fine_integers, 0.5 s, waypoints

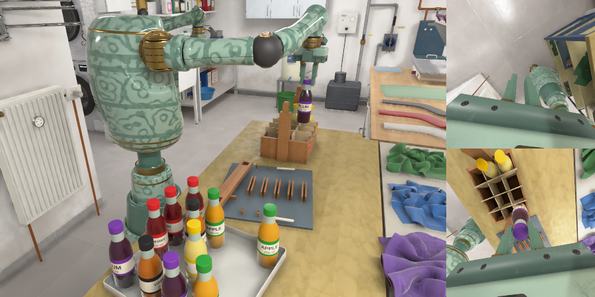R 548 -302 1169, -1 0 -100, 61 -80 -1, 28. L 415 494 1160, 0 0 -100, 3 -100 0, 16. Base. Camera -180 -1239 1440, 35 84 -42, 92 -39 -2
54790,-30182,116853,-29734,-10037,95,2840,41472,49360,116008,-31407,-426,-13,1624,0,0,0

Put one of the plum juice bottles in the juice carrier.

61992,-23130,113920,-29227,-11507,68,32,41430,49385,116007,-31434,-430,-25,1624,7,7,2
